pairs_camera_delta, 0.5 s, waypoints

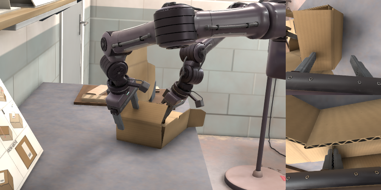R 73 87 1726, -47 77 44, -48 19 -86, 2. L -47 66 1483, 18 72 67, -47 66 -58, 86. Base. Camera 1412, 5 -96 -26

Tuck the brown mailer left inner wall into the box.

R: position x=+2 y=+10 z=+3 rotation rx=+0.1 ry=+0.0 rz=-1.2 grip=-2 | L: position x=+9 y=+16 z=+32 rotation rx=-4.6 ry=-7.2 rz=+13.7 grip=-20 | base forward=+0 left=+0 turn_left=+0.0
